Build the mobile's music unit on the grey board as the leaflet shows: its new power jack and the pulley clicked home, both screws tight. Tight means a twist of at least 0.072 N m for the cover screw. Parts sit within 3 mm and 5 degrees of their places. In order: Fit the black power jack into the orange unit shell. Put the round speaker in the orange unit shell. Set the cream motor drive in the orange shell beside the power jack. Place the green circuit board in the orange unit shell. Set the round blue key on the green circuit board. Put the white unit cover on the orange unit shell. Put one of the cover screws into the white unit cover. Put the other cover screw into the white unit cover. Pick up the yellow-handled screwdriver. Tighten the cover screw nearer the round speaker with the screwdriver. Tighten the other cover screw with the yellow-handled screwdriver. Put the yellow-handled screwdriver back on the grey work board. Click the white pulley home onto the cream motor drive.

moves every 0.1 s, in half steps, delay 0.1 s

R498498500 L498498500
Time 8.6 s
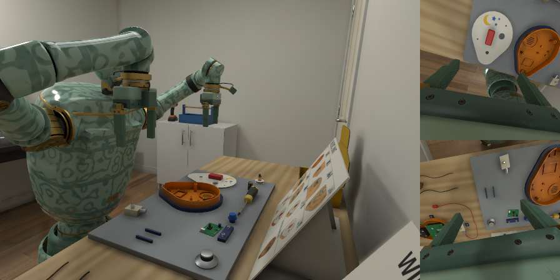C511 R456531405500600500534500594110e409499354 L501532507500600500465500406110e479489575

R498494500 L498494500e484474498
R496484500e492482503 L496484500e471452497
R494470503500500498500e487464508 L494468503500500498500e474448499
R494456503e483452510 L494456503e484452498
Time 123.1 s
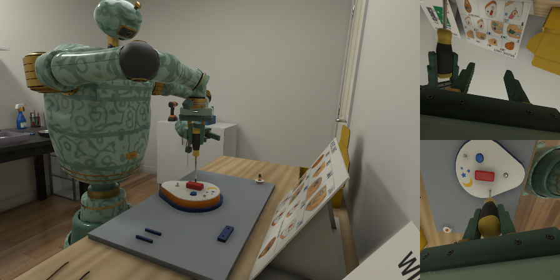C511 R489545473501600499402501521029e457483408 L504544492558505419581500558056e491507598

R495504504501618502500
R495504504502618504500
R497504504504618503500
R497502504503620501500
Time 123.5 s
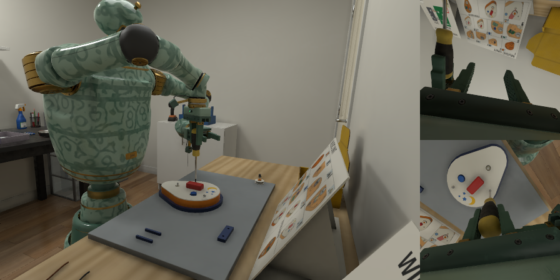C511 R489545473500600499443501582029e456473411 L504544492558505419581500558056e491507598

R498502505503620501500
R498502505501618502500
R500502504503616501500
R499502503503610501500
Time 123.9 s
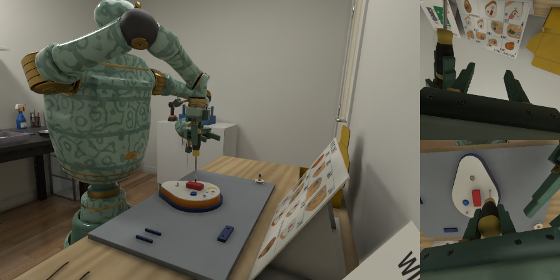C511 R489546474500600499525501597029e454463416 L504544492558505419581500558056e491507598

R499494503503572501500
R499486503503520501500
R496486502501458502500
R496494497500410500500
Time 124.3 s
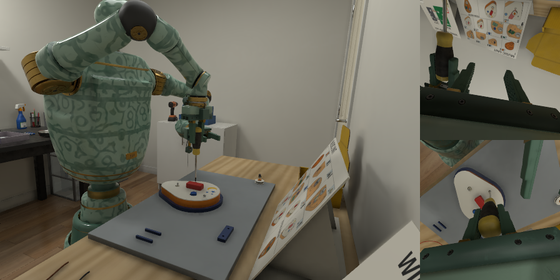C511 R489544474499600501566500575029e453458420 L504544492558505419581500558056e491507598

R496498497500388500500
R497500499500384500500
R499500498500384500500
R499500498500384500500
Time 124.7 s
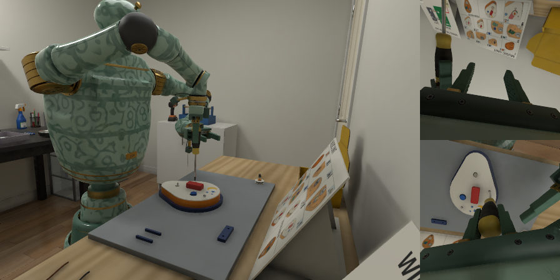C511 R489544474499600500490500600029e455466414 L504544492558505419581500558056e491507598

R498500496500384500500
R498500496500384500500
R499500498500384500500
R499498498500384500500
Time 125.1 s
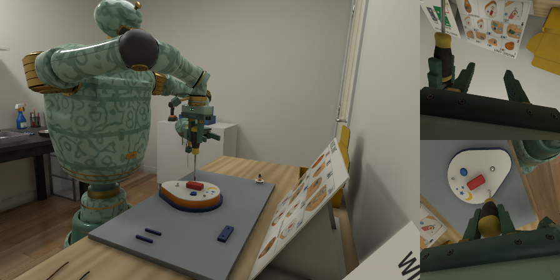C511 R489544473499600500425499566029e456476410 L504544492558505419581500558056e491507598

R501498497499384498500
R502500499499384498500
R502500499498386501500
R502500499498384501500
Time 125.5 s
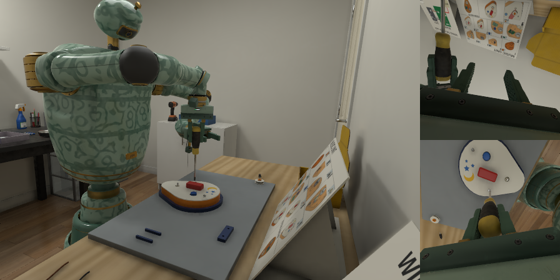C511 R489544473500600499403500476029e457485408 L504544492558505419581500558056e491507598

R503500501500384500500e501550502
R503500501500384500500
R501498502500384500500
R501498502500384500500e497548508
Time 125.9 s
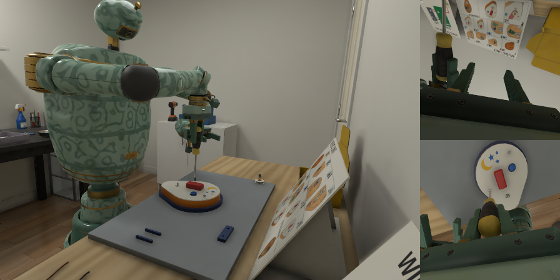C511 R490544472500600499446499416029e457495408 L504544492558505419581500558056e491507598

R501500502500384500500
R501502502500384500500
R499502503500384500500
R500504504500392500500e495546518
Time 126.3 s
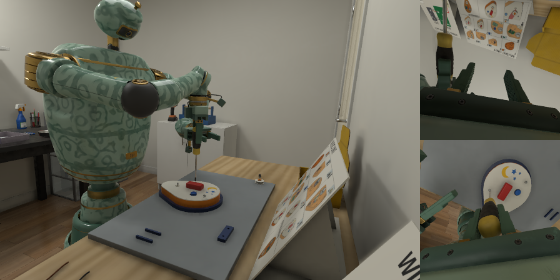C511 R490544473501600500528500404029e456505410 L504544492558505419581500558056e491507598

R499508503500432500500
R498512501500474500500
hold
hold
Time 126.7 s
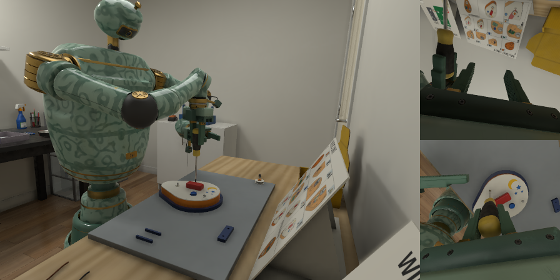C511 R490546473501600501573500431029e455512413 L504544492558505419581500558056e491507598

R500502500
hold
R500502500498510501500
R499504498499548498500
R498504496499592498500e502474486
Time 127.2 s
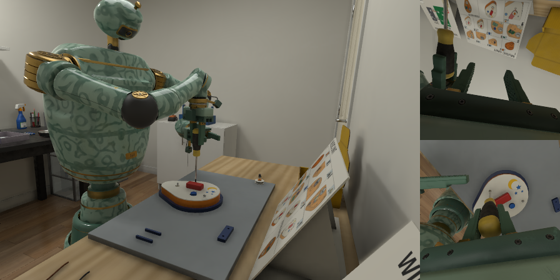C511 R490546473501600500571500430029e455512413 L504544492558505419581500558056e491507598

R497504495500614500500
R498504496498618501500
R496504497498618501500
R496504497499618503500e503458492
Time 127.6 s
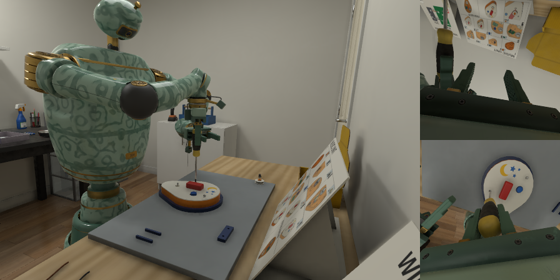C511 R490546473502600500505500400029e456505410 L504544492558505419581500558056e491507598

R495504498499618503500
R495504498499618503500
R493504499499620503500
R493504499499614503500
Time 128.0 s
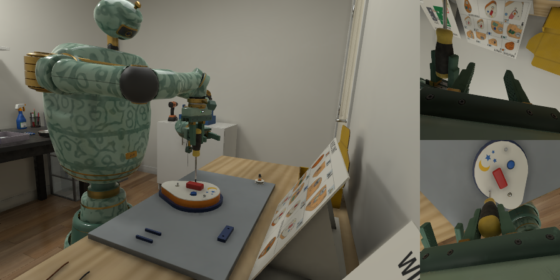C511 R490546472502600499428501431029e457495408 L504544492558505419581500558056e491507598

R500500500500484500500
hold
hold
hold
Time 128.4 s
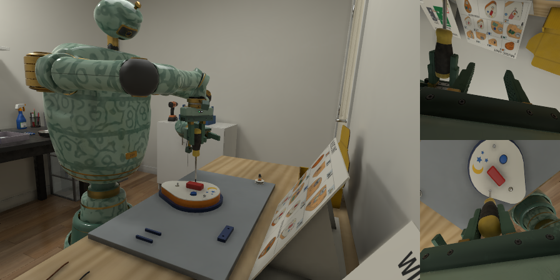C511 R489546472502600499418501443029e457492408 L504544492558505419581500558056e491507598

hold
hold
R500502500500504500500
R500502500500518500500
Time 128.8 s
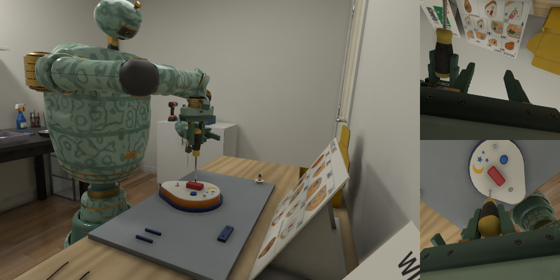C511 R490546472502600499419501442029e457492408 L504544492558505419581500558056e491507598

R498502501500532500500
R498502501500540500500
R498502501502540499500
R498502501502526499500
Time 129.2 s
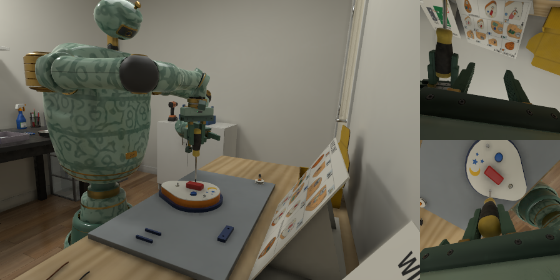C511 R489546472501600499409501459029e457490408 L504544492558505419581500558056e491507598

hold
hold
R500502500500490500500e500514500
R500502500500480500500
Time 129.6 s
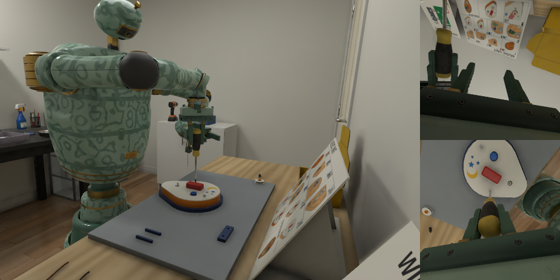C511 R489546472501600499405501469029e457489408 L504544492558505419581500558056e491507598

R500498500500484500500
R500494500
R500490500
R498484501500498500500
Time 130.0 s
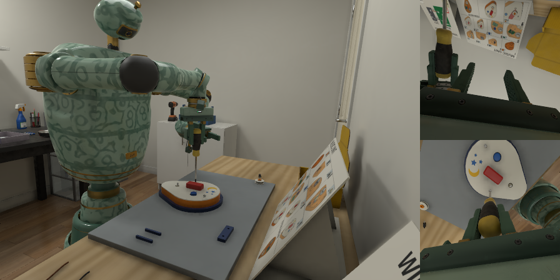C511 R489545472501600499408501460029e457491408 L504544492558505419581500558056e491507598

R499478498500490500500
R502472495500476500500
R506472475500448500500
R512478455500420500500
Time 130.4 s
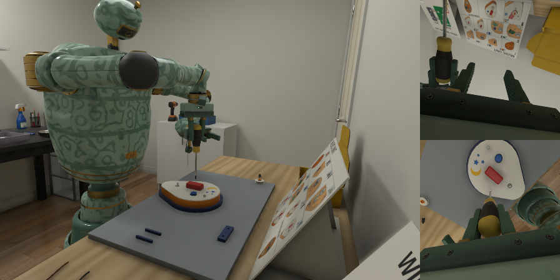C511 R490541472501600499412501452029e456488407 L504544492558505419581500558056e491507598

R516488444498400501500
R518496443498392501500e485550474
R517500446498390501500e485554478
R517500446498388501500e485550483
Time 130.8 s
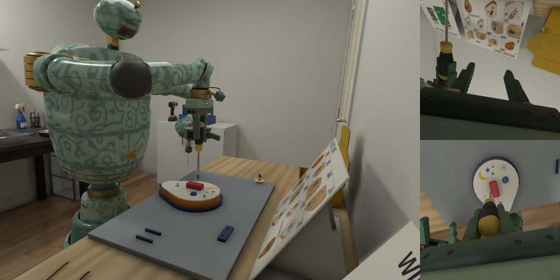C511 R493538461501600500462501407029e453495401 L504544492558505419581500558056e491507598

R516500444497388499500e484546485
R516500444498392501500e484536485
R517508446498404501500e483526483
R516516453500420500500e485518483
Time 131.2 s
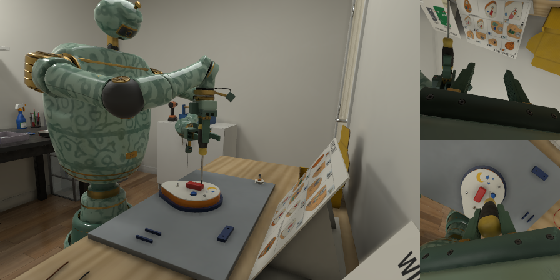C511 R497538450501600500542500409029e450505397 L504544492558505419581500558056e491507598

R509520472499446498500e489518490
R501518488499470498500
R498510501
hold
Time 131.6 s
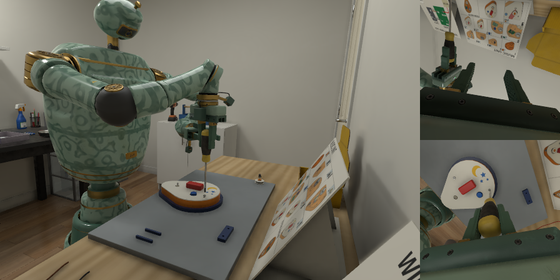C511 R499542443501600501576499435029e448509395 L504544492558505419581500558056e491507598

hold
hold
R498506501
R498512501500498500500
R498514501
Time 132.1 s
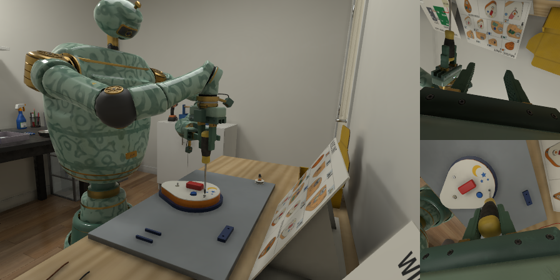C511 R499543443501600500576499435029e447510395 L504544492558505419581500558056e491507598

R498512501
hold
R499508498
hold
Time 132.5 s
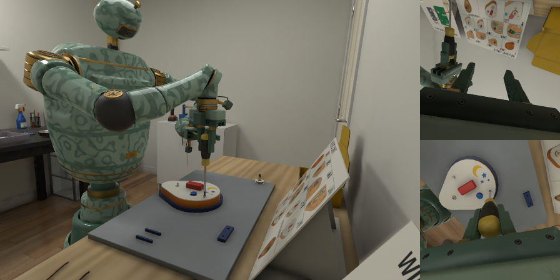C511 R499545443502600501577499436029e447512396 L504544492558505419581500558056e491507598

hold
R499506498498550501500
R497506499500598500500
R496506497500618500500e500468487
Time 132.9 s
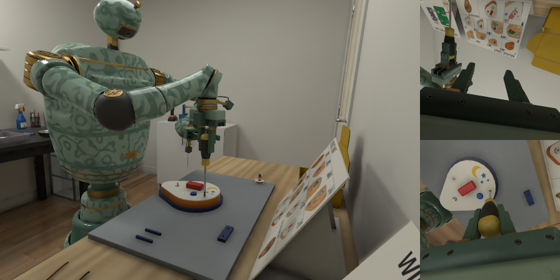C511 R499545443502600501568499426029e447510395 L504544492558505419581500558056e491507598

R496506497501618502500
R496506497501620502500
R495506498501620502500
R493506499501620502500
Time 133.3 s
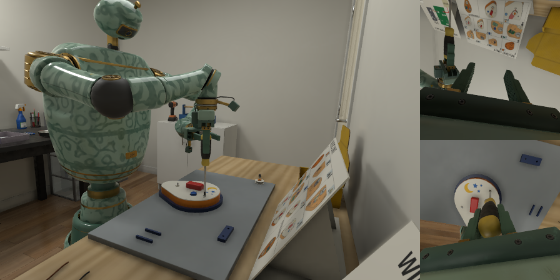C511 R499545443503600500488500401029e447503392 L504544492558505419581500558056e491507598

R493506499502618504500
R494506501502620504500
R492506502502620504500
R493506503502620504500e504468503
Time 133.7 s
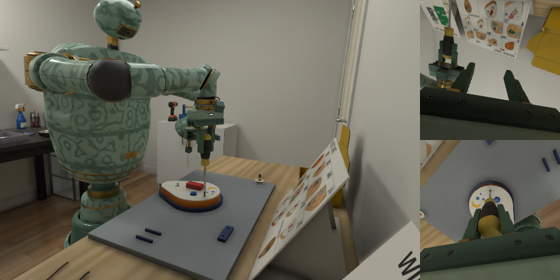C511 R498545443503600499423502436029e447494390 L504544492558505419581500558056e491507598

R493506503502620504500
R493506503502620504500
R494506505504618503500
R495504504504618503500
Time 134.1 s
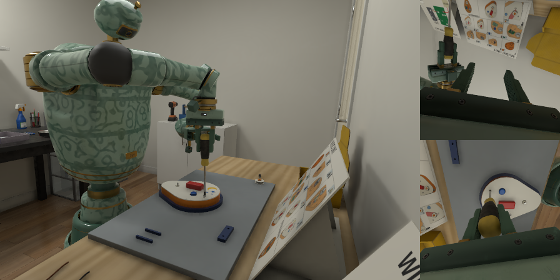C511 R498545443502600498404503529029e447486391 L504544492558505419581500558056e491507598

R495504504504620505500
R496504506504620503500
R496504506504620503500
R498504505505620502500
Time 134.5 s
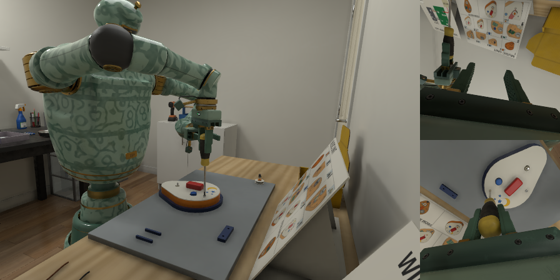C511 R498545443501600498461502592029e448477393 L504544492558505419581500558056e491507598

R498504505505618502500
R500504504504618500500
R500504504503612501500
R499496503503572501500
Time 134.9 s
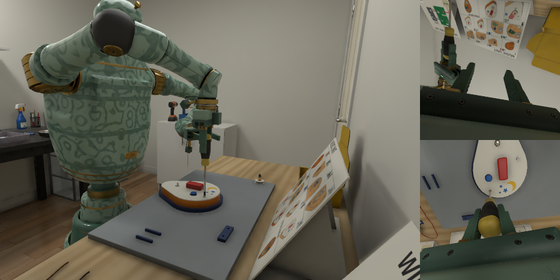C511 R498545444501600499545501589029e448469396 L504544492558505419581500558056e491507598

R498488501503520501500
R496488502503458501500
R496494500501410502500
R497498499501388502500
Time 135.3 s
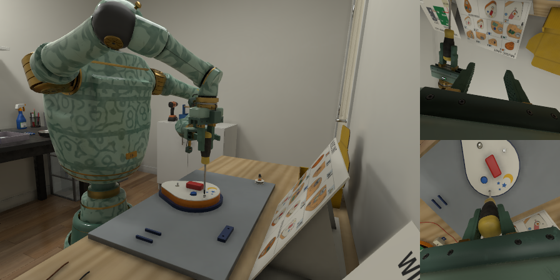C511 R498544444500600500566500575029e447467397 L505544492558505419581500558056e491507598

R499498498500386500500
R496500497498384501500
R496500497498384501500
R499500498500384500500
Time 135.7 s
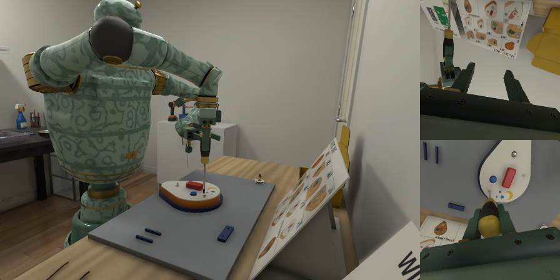C511 R497543444499600500480500598029e447475393 L504544492558505419581500558056e491507598

R498500496500384500500
R498500496498384501500
R499498498498384501500
R502498499500384500500
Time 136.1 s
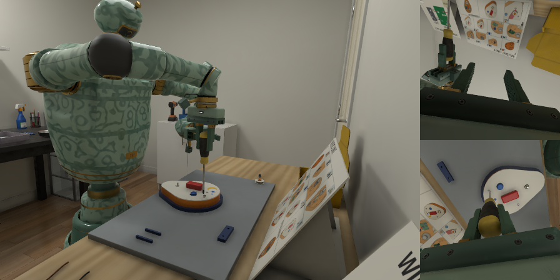C511 R497543443500600499413500549029e447484391 L504544492558505419581500558056e491507598

R501500497500384500500
R501500497500384500500
R502500499498384501500
R503500501498386501500
